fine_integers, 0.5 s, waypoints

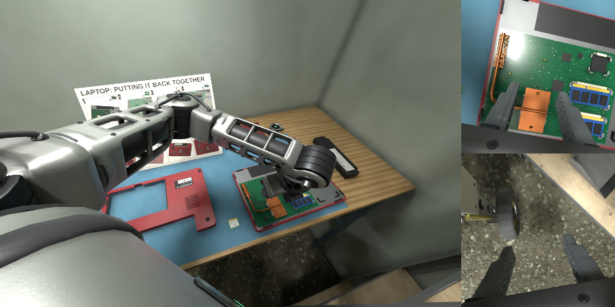R -37 -281 498, 15 -5 -99, 15 -99 8, 60. L 390 45 925, 25 24 -94, 71 -70 1, 46. Base. Head 28 47. Camera 110 37 1348, 60 32 -73, 47 -88 0
-3653,-28114,49792,30578,2449,2199,5960,38951,4472,92548,-27386,-11550,-4971,4630,0,0,0,4882,8206

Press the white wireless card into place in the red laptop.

-3652,-28104,49804,30579,2452,2196,5960,29359,10766,91537,-27252,-11292,-5232,5030,3,-3,-4,4875,8200
